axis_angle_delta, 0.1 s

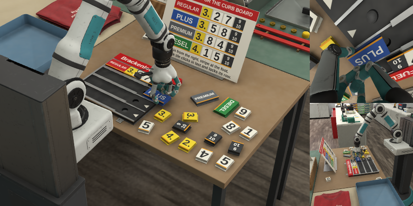R 522 -74 36, 0 -1 -100, 100 -6 0, 63, tips 0 -41 147, -20 7 93, 22 32 147, -23 31 147, 13 4 121. Base. Camera -823 -895 1280, 65 42 -63, 54 -84 0

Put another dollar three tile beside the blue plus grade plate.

position: 0.0 0.0 1.1; rotation: -0.06 0.12 -0.99 0.5; gripper: 6.3; thumb: 0.0 0.0 0.0; index: 0.0 0.0 0.1; middle: 0.0 0.0 0.0; ring: 0.0 0.0 0.0; little: 0.2 0.0 -0.2
